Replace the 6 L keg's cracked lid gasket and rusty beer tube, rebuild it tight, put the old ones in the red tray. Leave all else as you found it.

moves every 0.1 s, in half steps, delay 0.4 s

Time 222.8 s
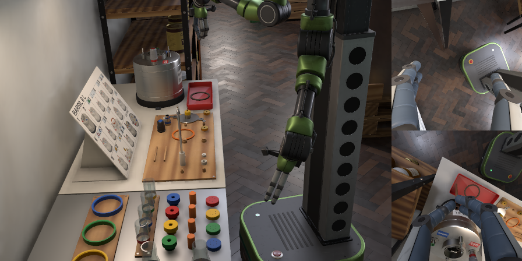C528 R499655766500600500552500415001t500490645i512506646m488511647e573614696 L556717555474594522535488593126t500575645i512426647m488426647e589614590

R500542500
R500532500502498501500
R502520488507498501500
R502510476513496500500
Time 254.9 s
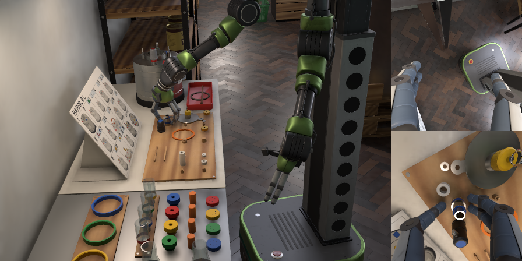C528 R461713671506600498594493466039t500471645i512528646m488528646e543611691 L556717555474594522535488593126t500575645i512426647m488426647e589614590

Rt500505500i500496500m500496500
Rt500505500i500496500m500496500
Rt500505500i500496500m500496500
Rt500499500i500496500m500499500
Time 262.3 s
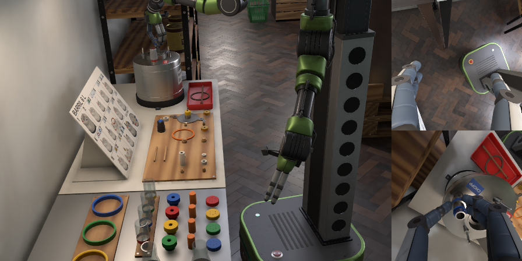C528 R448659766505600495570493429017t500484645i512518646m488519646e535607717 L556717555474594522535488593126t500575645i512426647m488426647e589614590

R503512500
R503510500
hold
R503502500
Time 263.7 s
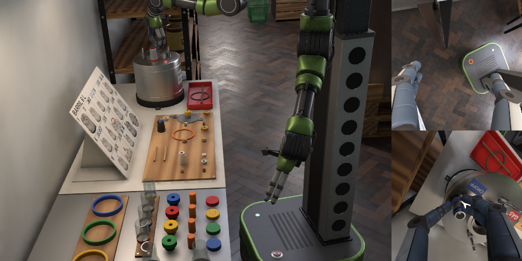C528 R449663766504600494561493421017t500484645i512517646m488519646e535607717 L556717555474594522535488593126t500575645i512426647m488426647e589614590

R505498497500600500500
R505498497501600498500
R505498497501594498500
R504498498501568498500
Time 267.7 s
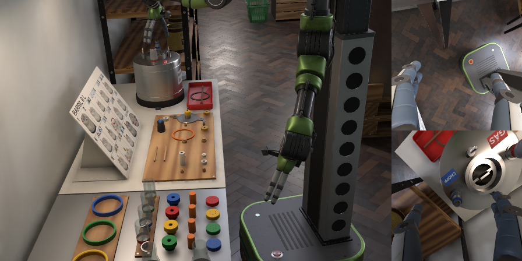C528 R450653765497600492448492415126t500425646i512574647m488574647e523600720 L556717555474594522535488593126t500575645i512426647m488426647e589614590

R507494485492452501500
R508496484492454501500
R507494485490454502500
R507494485490452502500
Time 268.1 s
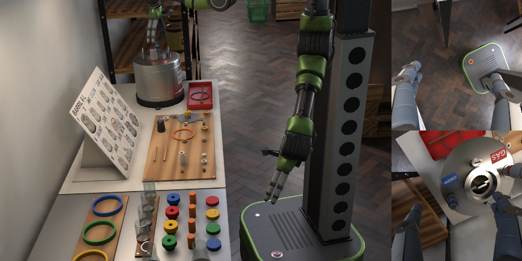C528 R451653762499599487472487405126t500425646i512574647m488574647e526603719 L556717555474594522535488593126t500575645i512426647m488426647e589614590

R507496485490452502500
R508496484492452501500
R507496485492454501500
R507500485492454501500
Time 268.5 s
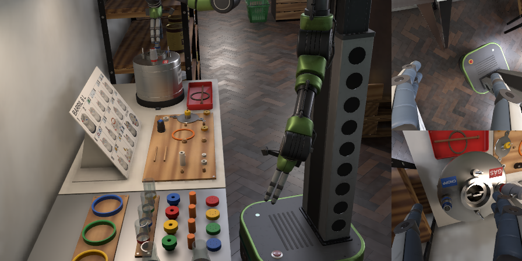C528 R452652759502598482498482402126t500425646i512574647m488574647e529604718 L556717555474594522535488593126t500575645i512426647m488426647e589614590

R507510485492458501500
R506530489493468502500
R505546491
R509542486497492500500
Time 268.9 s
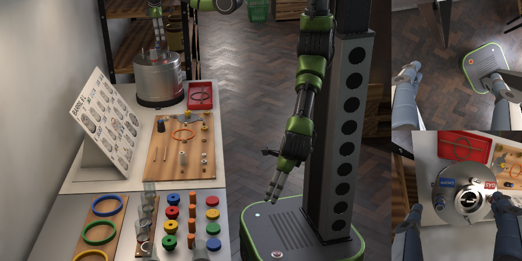C528 R453652757507597479524477406126t500425646i512574647m488574647e531605717 L556717555474594522535488593126t500575645i512426647m488426647e589614590

R515524479
R528508481
R539500487
R544500484500500500500t500503501
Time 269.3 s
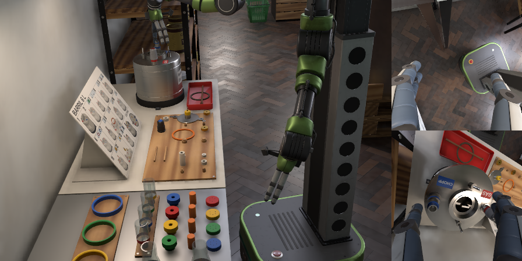C528 R453657755511597476540474412126t500425646i512574647m488574647e533606717 L556717555474594522535488593126t500575645i512426647m488426647e589614590

R540500476
R523500465t500507503
R503498458t500507503
R479498460t500507503
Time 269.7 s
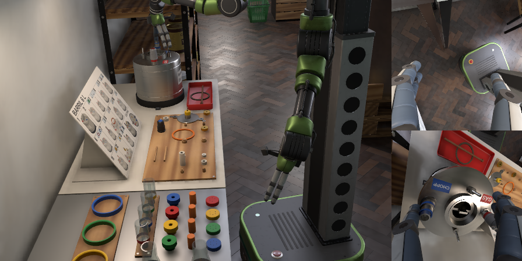C528 R457659753511597476541474412126t500420644i512574647m488574647e538608715 L556717556474594522536488593126t500575645i512426647m488426647e589614590

R461498466t500506502
R447498480
R444500499
R461500520t500496499
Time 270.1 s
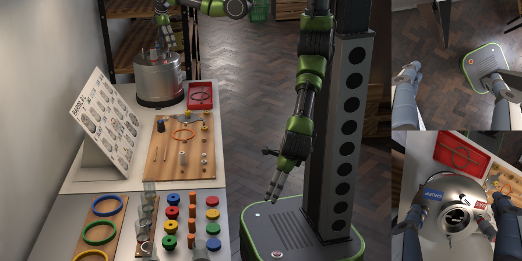C528 R461659749511597477540474412126t500423645i512574647m488574647e541609713 L556717556474594522536488593126t500575645i512426647m488426647e589614590

R481498533t500494498
R507498539t500495498
R528496538t500495498
R544498531t500494498
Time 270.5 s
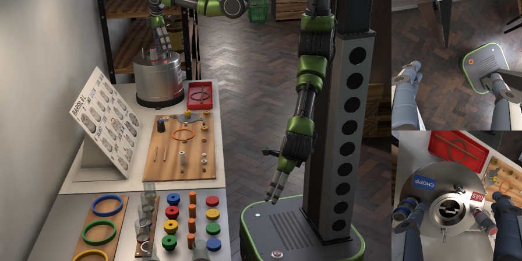C528 R453659745511597476540474412126t500431648i512574647m488574647e534607713 L556717555474594522535488593126t500575645i512426647m488426647e589614590

R556500517t500497499
R554500497t500502501
R543500478t500505502
R523500465t500506503
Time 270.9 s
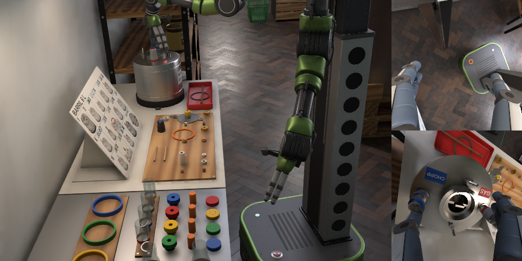C528 R452659751511597476542474413126t500423644i512574647m488574647e534607715 L556717555474594522535488593126t500575645i512426647m488426647e589614590

R501500457t500506503
R477498461t500506503
R460498467t500506502
R447498483
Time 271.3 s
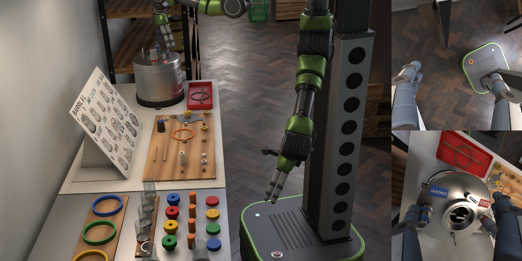C528 R460659751511597476541474412126t500421644i512574647m488574647e540609713 L556717556474594522536488593126t500575645i512426647m488426647e589614590

R444500499t500498499
R462500518t500494498
R478498531t500492497
R494498529t500493497
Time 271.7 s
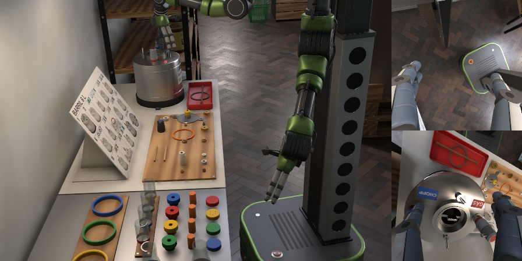C528 R460659746511597477538474411126t500430648i512574647m488574647e540609712 L556717556474594522536488593126t500575645i512426647m488426647e589614590

Rt500494498
Rt500494498
Rt500496498
hold
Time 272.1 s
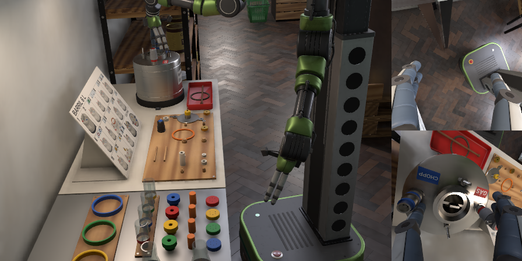C528 R451659747511596476541474412126t500429647i512574647m488574647e533606714 L555717555474594522535488593126t500575645i512426647m488426647e589614590

hold
R516498513
R528498523
R541498523t500501501
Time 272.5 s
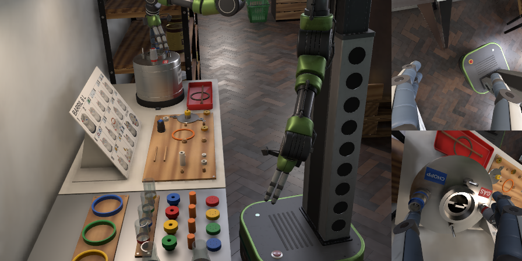C528 R451659749511597476541474413126t500423645i512574647m488574647e533606715 L556717555474594522535488593126t500575645i512426647m488426647e589614590

R551500513t500503502
R549500493t500505503
R540500479t500507504
R523500465t500508504
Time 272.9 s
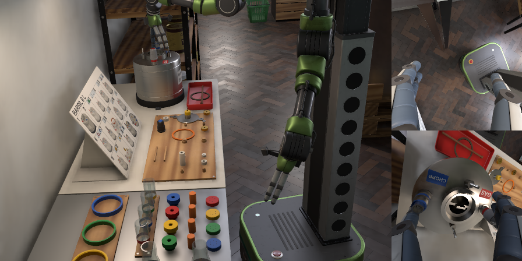C528 R452659751511597476541474413126t500421643i512574647m488574647e534607715 L556717555474594522535488593126t500575645i512426647m488426647e589614590

R503500458t500509504
R480500458
R461500466t500507502
R448500478
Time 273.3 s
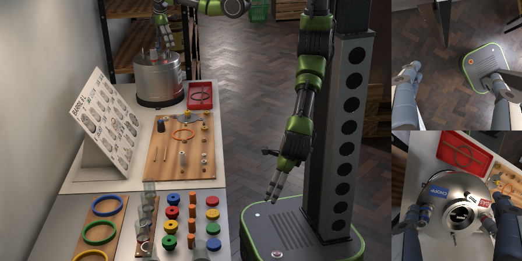C528 R460659752511597477541474412126t500420644i512574647m488574647e540609713 L556717556474594522536488593126t500575645i512426647m488426647e589614590

R446500497t500499499
R462500518t500496498
R481498533t500494498
R507498539t500495498
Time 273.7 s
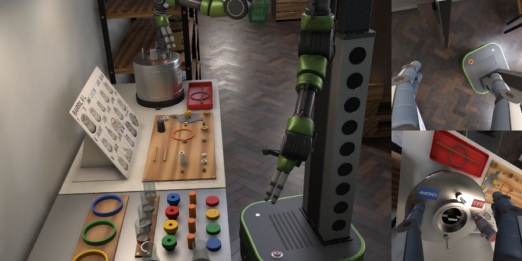C528 R460659746511597477538474411126t500431648i512574647m488574647e540609712 L556717556474594522536488593126t500575645i512426647m488426647e589614590

R527496537t500495498
R544498528t500494498
R556500517t500497499
R554500497
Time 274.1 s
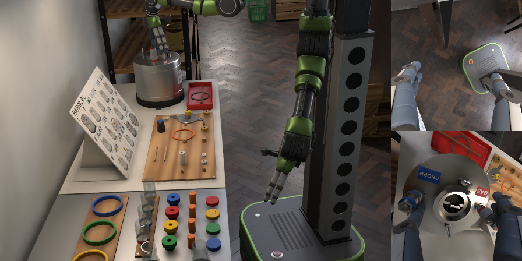C528 R451659748511596476541474412126t500430647i512574647m488574647e533606715 L555717555474594522535488593126t500575645i512426647m488426647e589614590

R545500480t500505503
R523500465t500506503
R501500457t500506503
R479500460t500506502
